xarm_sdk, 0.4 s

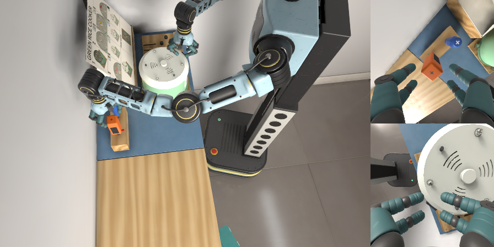R 395 -38 982, 2 11 -99, 100 2 2, 25, tips 19 -20 109, 19 21 109, -19 21 109, -19 -21 109. L 606 353 1035, 0 0 -100, -44 -90 0, 62, tips 19 39 131, 19 -39 131, -19 -39 131, -19 39 131. Base. Camera 242 768 1971, 7 -42 -90, -98 -19 2
right.set_servo_cartesian([395.3, -38.4, 981.7, 178.8, -6.2, 91.5])
right.set_gripper_position(189)
right.move_thumb(18.6, -20.2, 108.7)
right.move_index(18.6, 20.8, 109.1)
right.move_middle(-18.6, 20.7, 108.9)
right.move_ring(-18.6, -20.8, 109.0)
left.set_servo_cartesian([605.7, 353.1, 1035.0, -180.0, 0.1, -26.3])
left.set_gripper_position(470)
left.move_thumb(18.6, 39.3, 130.9)
left.move_index(18.6, -38.8, 131.2)
left.move_middle(-18.6, -38.7, 130.9)
left.move_ring(-18.6, 38.6, 130.9)
base.move(0.0, 0.0, 0.0)

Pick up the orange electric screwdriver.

right.set_servo_cartesian([394.9, -38.4, 981.9, 178.8, -6.3, 91.5])
right.set_gripper_position(191)
right.move_thumb(18.6, -20.3, 108.5)
right.move_index(18.6, 20.3, 108.3)
right.move_middle(-18.6, 20.2, 108.8)
right.move_ring(-18.6, -20.3, 108.9)
left.set_servo_cartesian([605.6, 353.0, 1035.1, -179.9, 0.1, -26.3])
left.move_thumb(18.6, 39.4, 130.9)
left.move_index(18.6, -39.0, 131.2)
left.move_middle(-18.6, -39.3, 131.0)
left.move_ring(-18.6, 39.4, 130.9)
base.move(-0.2, -0.1, 0.0)
